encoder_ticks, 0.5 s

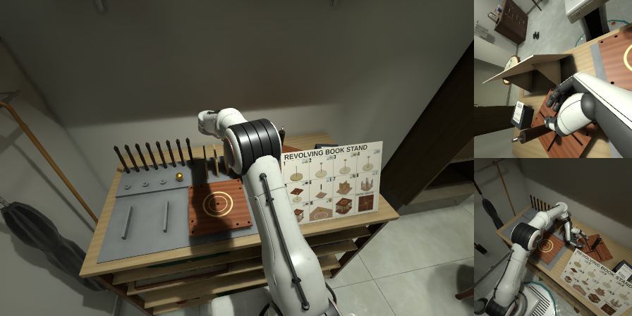R joints -10 44 75 -82 111 -155, 665 -134 1000, 31 -90 -30, -80 -8 -60, 22, tips 21 45 177, 34 88 178, 9 88 178, -14 57 94, -30 56 84. Torso joints 495. Base. Camera 24 141 1568, 72 -14 -67, -19 -98 0
1932,2548,2904,1119,3314,281,22,21,45,177,34,88,178,9,88,178,-14,57,94,-30,56,84,495,0,0,2048

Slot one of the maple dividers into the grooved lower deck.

1972,2558,2738,1377,3378,306,22,21,45,176,33,87,178,9,88,178,-14,57,94,-30,56,84,495,0,0,2048
